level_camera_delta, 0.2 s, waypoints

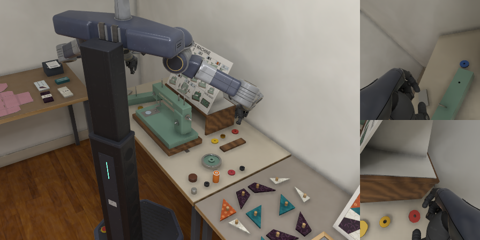R 311 1006 1489, -20 97 -11, 2 12 99, 30, tips 15 16 107, 16 78 107, 6 44 74, -10 40 66, -22 39 60. L -270 887 1835, 0 100 0, -13 0 -99, 12, tips 17 -28 106, 18 -66 108, 6 -44 74, -10 -40 66, -22 -39 59. Base. Camera 1879, 0 56 83, 100 -1 0

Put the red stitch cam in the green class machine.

R507536518510494500499t500500500i500500500m500500500r500500500l501500500 L500500500500500500499t500500500i500500500m500500500r500500500l500500500 B500500500
